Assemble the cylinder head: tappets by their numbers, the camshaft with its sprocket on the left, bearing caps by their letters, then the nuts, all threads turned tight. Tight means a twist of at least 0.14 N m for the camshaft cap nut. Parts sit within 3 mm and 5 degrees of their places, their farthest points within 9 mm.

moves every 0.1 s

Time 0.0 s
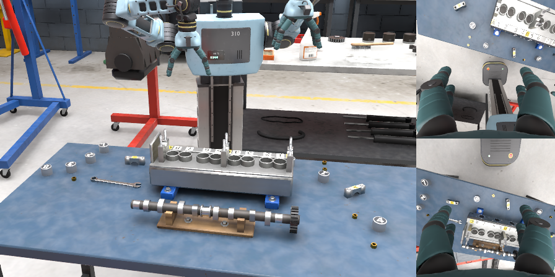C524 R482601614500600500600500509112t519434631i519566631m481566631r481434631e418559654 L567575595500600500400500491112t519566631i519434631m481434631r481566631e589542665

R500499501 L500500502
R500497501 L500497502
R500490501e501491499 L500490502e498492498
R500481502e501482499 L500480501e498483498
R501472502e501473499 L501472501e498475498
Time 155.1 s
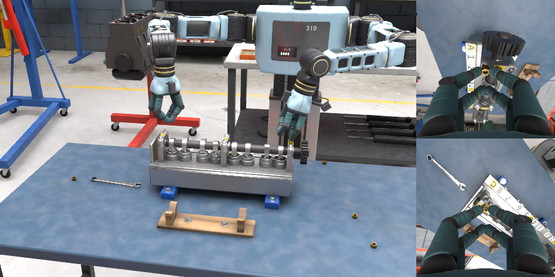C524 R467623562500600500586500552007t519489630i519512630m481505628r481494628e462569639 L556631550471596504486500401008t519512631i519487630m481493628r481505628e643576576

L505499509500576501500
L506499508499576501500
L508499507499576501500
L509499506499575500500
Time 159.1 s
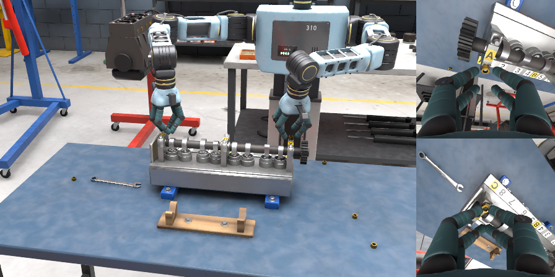C524 R467631562500600500586500552007t519489630i519512630m481505628r481494628e462570638 L559630553496596529401500487022t519519631i519481631m481482631r481518631e627578578

L494499497501424501500e538497495
L495499496501424501500e536497497
L496499495501424501500e534496499
L497499494501424501500e528494500
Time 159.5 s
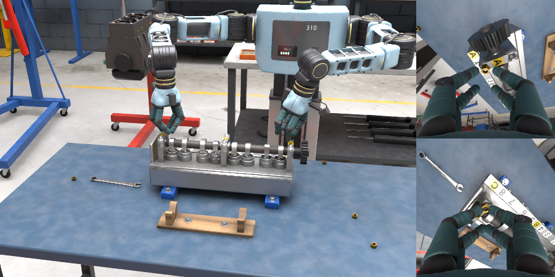C524 R467631562500600500586500551007t519489630i519512630m481505628r481494628e462570638 L556630551476596517442500418022t519519631i519481631m481482631r481518631e639577576

L499499493501424501500e519488500
L501499493501424501500e514485501
L502499493501424501500e506484501
Rt500513494i500477488 L504499493500423501500e496487500
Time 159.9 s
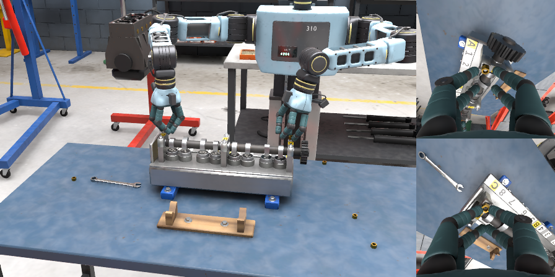C524 R467631562500600500586500552007t519489630i519512630m481505628r481494628e462571638 L556630548471596494521500402022t519519631i519481631m481482631r481518631e644573576

L505500494500423500500e488488500
L506501495500425500500e481490500
L506501496500435501500e481490501
L506500497500448501500e483492501
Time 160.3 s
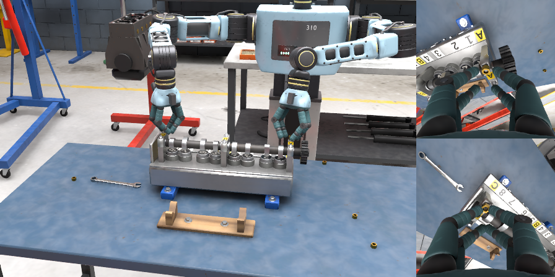C524 R467632562500600500586500552007t519489630i519512630m481505628r481494628e462570638 L558631546487596474589500454022t519519631i519481631m481482631r481518631e640569577

L505500498500467501500e489495501
L503499500500482500500e491500500
hold
hold
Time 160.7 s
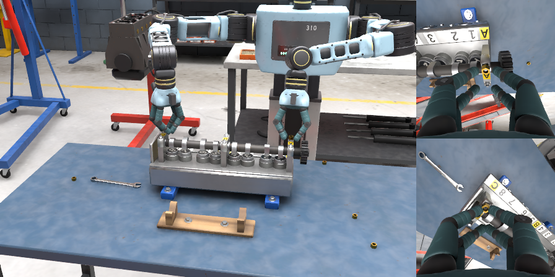C524 R467631562500600500586500552007t519489630i519512630m481505628r481494628e462571638 L558631545493596471597500474022t519519631i519481631m481482631r481518631e637568577

hold
hold
R500500501499507500500t500512495i500478489m500487493r500513493 L501500501500504500500t500495500i500505500m500505500r500495500
R499500500498516499500t500510496i500481491m500489495r500511495 L501500501500509500500
R495499500492535498500t500509497i500482492m500491496r500509496 L499500502500519500500t500495500r500495500
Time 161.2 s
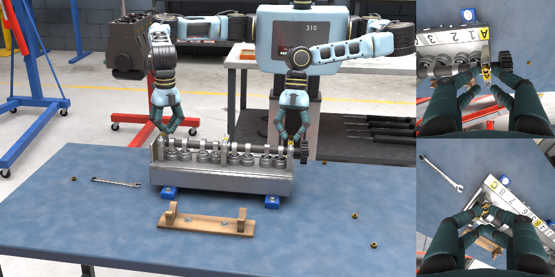C524 R467631562500600499588500547007t519489630i519512630m481505628r481494628e461571639 L558631545492596472596500471015t519516631i519484631m481485631r481516631e637568577

R492497501485552497500t500508497i500484492m500492496r500508496 L498500502500531500500t500499500i500501500m500501500r500499500
R490496504479565498500i500485493m500493496r500507496 L497499504500546500500t500496498i500506498m500506498r500494498
R490496506476571501500t500508497i500486494m500494497r500507497e488503537 L496499505500560501500t500492497i500511496m500511496r500490496
R491497507481573503500r500506497e493500523 L496499507500569501500t500491497i500514495m500513495r500487495
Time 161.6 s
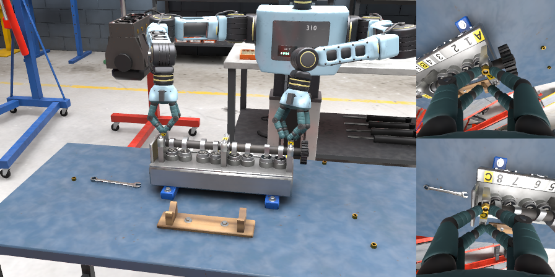C524 R464631561496598482599502487008t518488630i519512630m481506628r481494628e458572648 L557631546481596478575500434010t519513631i519487631m481490630r481510630e642570577

R493498508487574503500t500507497e499497504 L497499508499573501500i500513495
R494499508494574502500i500486494 L498499508499574501500
R495499509497574501500 L500499509499575501500
R497499510499574501500t500507498m500495498 L502499509500576501500t500492497
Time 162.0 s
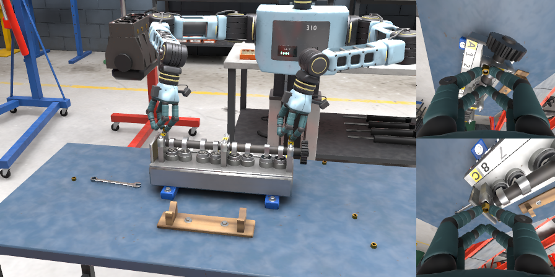C524 R461630564477596483560500420008t518488630i519512630m481506628r481494628e458571648 L556631549471596498506500400009t519512631i519487631m481494628r481506628e644574576

R498499511500574501500r500506498 L503499509500576501500
R501499511500574501500e512497470 L505499509500576501500
R502499511500574501500e513495471 L506499508499576501500
R504499511500574501500 L507499507499576501500
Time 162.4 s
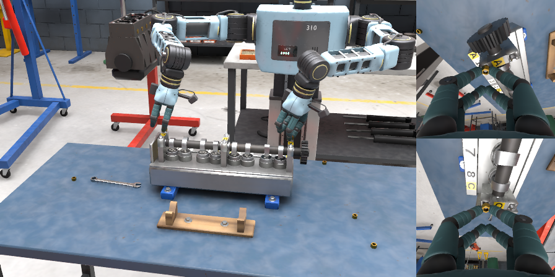C524 R461630567471596505484500401008t518489631i519513630m481506628r481494629e461570640 L557631552479596521431501427009t519512631i519487631m481494628r481506628e637577576

R506499510500574501500 L508499506500576501500
R508499509500574501500 L509499504500575500500
R509499507500574500500 L510499502500575500500
R510499506500574500500e508503485 L510499501499575500500
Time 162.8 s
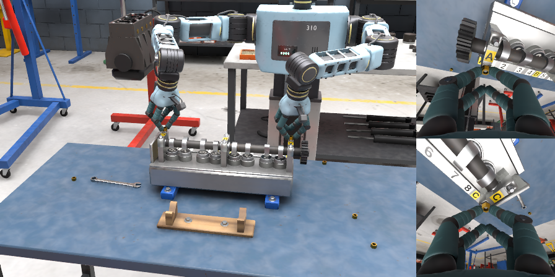C524 R462630570484596524417500444008t518489631i519513630m481506628r481494629e464571633 L559631553500595530400500500009t519512631i519487631m481494628r481506628e625577578

R511499504500574500500 L510499499499576500500
R512499502501574500500 L509499497499576500500
R512499500501574500500 L508499496500576500500
R511499498501574500500 L507499495500575500500
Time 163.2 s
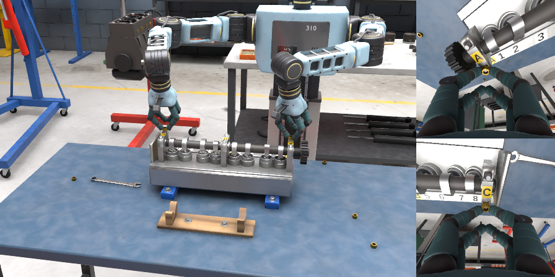C524 R465630571504596529401501511008t518489631i519513630m481506628r481494629e465572632 L562631552519596522425500566009t519512631i519487631m481494628r481506628e617575580

R510499497500572501500e493504510 L506499494500575500500
R508499496500563500500e493502513 L504499493500575500500
R506498496500550500500e494499512 L502499492500576500500
R504499498500532500500 L500499493500575500500
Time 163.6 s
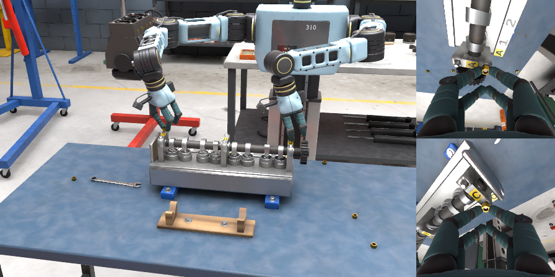C524 R469630569524596518439500580008t518488631i519512630m481506628r481494629e463573636 L564631549530596498507500600009t519512631i519487631m481494628r481506628e618572580

R503498499500517500500 L498499493500574500500
L498499495500564500500
L498499496500551500500
L499499498500532500500
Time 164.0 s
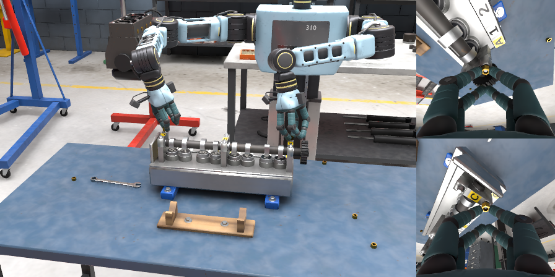C524 R469630568526595514452500588008t518488631i519512630m481506628r481494629e462573637 L563631547522595480567500574009t519512631i519487631m481494628r481506628e625570578

L500499500500517500500
Ri499487494r500505497
hold
hold
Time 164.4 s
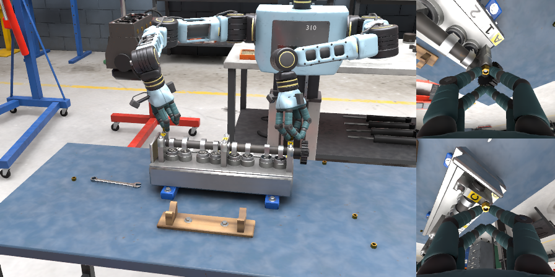C524 R469630568526595514452500588008t518488631i519513630m481506628r481494628e462573637 L562631546518595476581500558009t519512631i519487631m481494628r481506628e627570578

hold
R501499503500487500500t500503499i500493498m500497499r500503499 L503499502500487500500t500496499i500507498m500503499r500497499
R500498504500473500500t500499500i500499500m500501500r500500501 L504499503500473500500t500501500i500501500m500499500r500499500
R498498506500454500500t500498500i500502500m500502500r500498500 L505498505500454500500t500502500i500498500m500498500r500502500
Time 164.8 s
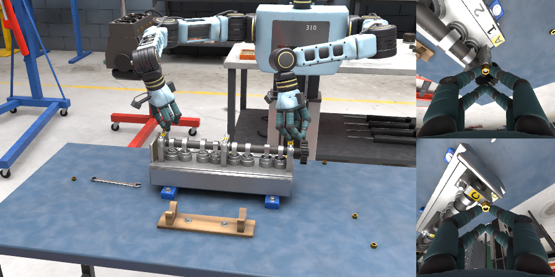C524 R469630569524595518439500579010t518487631i519513631m481507629r481493629e463573636 L562631546521595479571500570010t519513631i519487631m481493629r481507629e625570578

R496497506500440500500t500496500i500504500m500504500r500496500 L505498507500440500500t500504500i500496500m500496500r500504500
R494498506500430501500t500495500i500506500m500507501r500493501e510495482 L504498509500430500500t500504500i500495500m500496500r500505500
R492498504500426501500i500506500m500508502r500492502 L503498510500426500500
R491498503500424501500i500503500m500507502r500493502 L502499510500424500500i500498500m500495501r500505501
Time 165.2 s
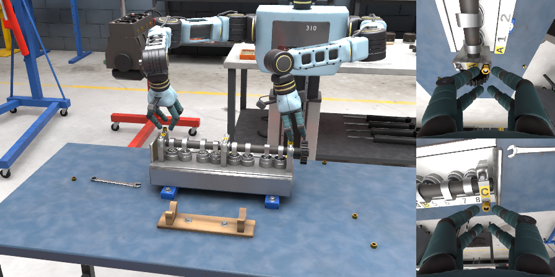C524 R466630570505596529401500517021t518482631i519519631m481514630r481486630e465572632 L564630549530596499505499600019t519517631i519482631m481489629r481511629e619572580

R492498501500424500500i500500501m500505502r500495501 L500499510500424500500t500501500m500494502r500506502
R492499499501424500500i500499500m500504501 L498499509500424499500m500494502r500506502
R493499497501424500500r500498501e496496508 L497499509500424499500
R494499495501424500500e494494512 L496499507500424499500m500497501r500503501
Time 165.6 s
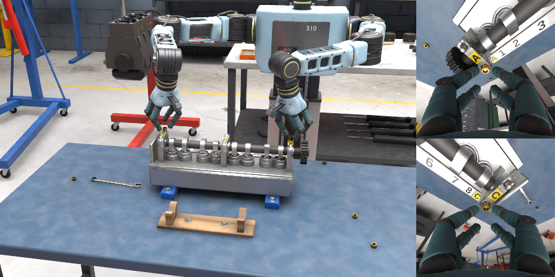C524 R462630570482596523421500439021t518482631i519519631m481518631r481482631e465571633 L562630552521595521430500571020t519518631i519482631m481483631r481517631e616575580

R495499494500424500500r500499500 L495499506500424500500
R497499493500424500500 L494500504500424500500
R499499492500424500500 L493499503500424500500
R501498492500424500500 L493499500500424500500
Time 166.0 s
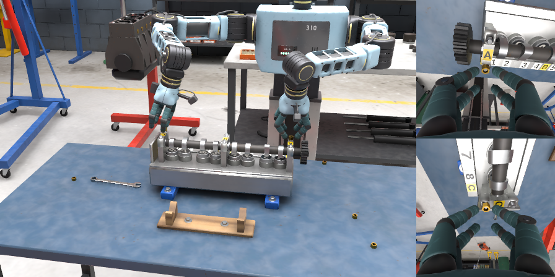C524 R461630567471596503491500400021t518482631i519519631m481518631r481482631e461570639 L559630553499596529400500497020t519518631i519482631m481482631r481518631e624577578

R502499492500424501500e489503528 L493499499501424500500
R504499493500424501500e490503528 L494499497501424501500
R506499493500424500500e492502526 L495499496501424501500e535496497
R508499494500424500500e493504524 L496499495501424501500
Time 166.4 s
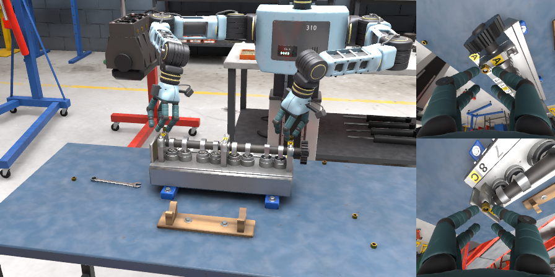C524 R462630563478596481567500426021t518482631i519519631m481518631r481482631e458571648 L556630552478596519434500425020t519518631i519482631m481482631r481518631e636578576

R509499496500424500500e495504519 L497499494501424501500
R509499498499424500500e496504516 L499499493501424501500
R509499499499424500500e498503510 L501499492501424501500
R509499501499424500500e499503503 L503499493501424501500
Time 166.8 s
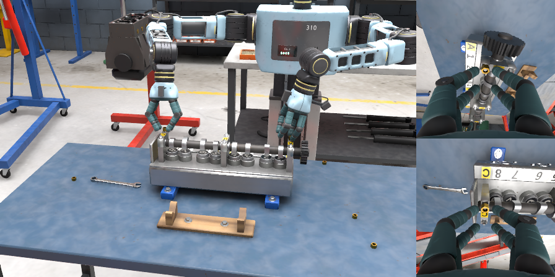C524 R465630562500596471600500499021t518482631i519519631m481518631r481482631e456572654 L556630549471596496511500401020t519518631i519482631m481482631r481518631e644574576

R510499502499424500500e501502495 L504499493500424501500
R509499504499424500500e502502489 L505500494500423501500
R508500506499426500500e504502482 L506501495500425500500
R507500506499435500500e505500480 L507501496500435500500
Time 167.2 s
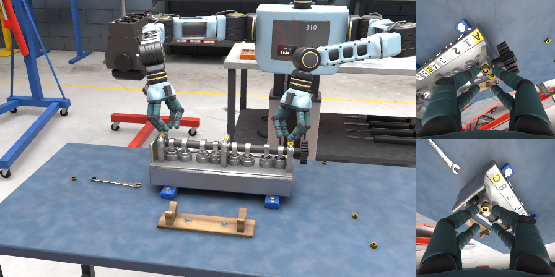C524 R468630563521596480570500572021t518482631i519519631m481518631r481482631e457573652 L557631546483596476580500440020t519518631i519482631m481482631r481518631e642568577

R505500506499448500500 L506500497500448501500
R504499504499466500500 L505499499500467501500
R503499503500482500500
L503499501500493500500
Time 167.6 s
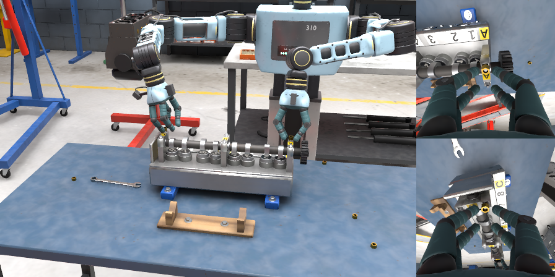C524 R469630565527595488539500592021t518482631i519519631m481518631r481482631e458573648 L558631545492596472596500472020t519518631i519482631m481482631r481518631e638567577

hold
L501500501
hold
hold
hold
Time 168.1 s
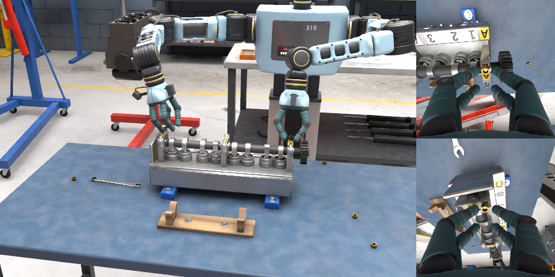C524 R469630565528595489538500593021t518482631i519519631m481518631r481482631e458573648 L559631545492596471597500474020t519518631i519482631m481482631r481518631e637567577

R501499500500504500500t500505500i500495500m500495500r500504500 L501499501500503500500t499495500i500505500m500505500r500495500
R501499500500508500500 L500499501500508500500
R500499499500519500500t500505500i500495500m500495500r500504500 L499500502500519500500t500495500i500505500m500505500r500495500
R499499498500530500500t500504500i500496500m500496500r500504500 L498500503500531500500t500498499i500503499m500503499r500497499
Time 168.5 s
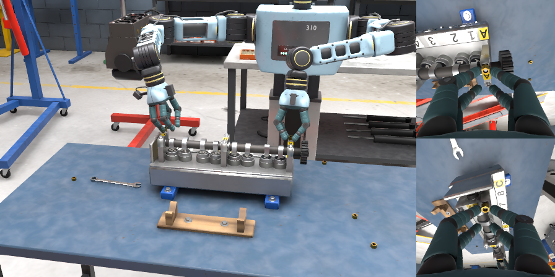C524 R469630564527595487545500590013t518486631i519514631m481514631r481485631e458573648 L558631545490596472594500467012t518514631i519486631m481486631r481514631e638567577

R498499497500546500500t500503499i500496499m500496499r500503499 L497500504500546500500t500495498i500508497m500508497r500492497
R496499497500560501500t500506497i500492497m500492497r500507497 L496499505500559501500t500492497i500512495m500512495r500488495
R495499497500569500500t500508496i500488495m500489495r500511495 L496499507500569501500t500492497i500513494
R494499498499573500500r500509496e499496509 L497499508499573501500t500492497m500508497r500492497
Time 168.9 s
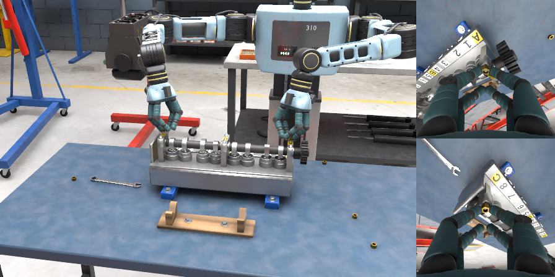C524 R467630563515596475586500552009t518487631i519512631m481507629r481491629e457573653 L556631547477596482562500421009t519512630i519488631m481494628r481506628e643570577

R493498500499575500500t500509497i500488495m500493497r500507497 L498499509499575501500t500492497i500513495
R493498501499575500500 L500499510499575501500
R493498503499576500500 L502499510499576501500
R493498504500576500500 L503499509500576501500
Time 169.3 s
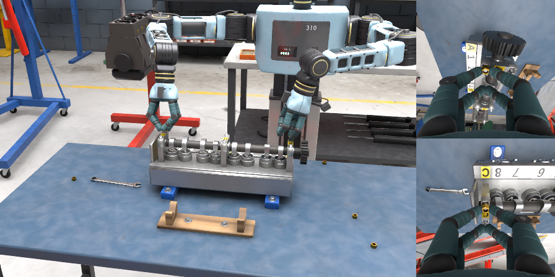C524 R464630562492596472596500474008t518488631i519512631m481506628r481493628e456572654 L556631550471596504486500401008t519512630i519488631m481494629r481506629e643575576

R495498506500576500500 L505499509500576501500
R495498508500576500500e508494473 L506499508500576501500
R497498509500576501500e510493470 L508499507500576501500
R498498509500575501500e512494467 L509499506500576501500
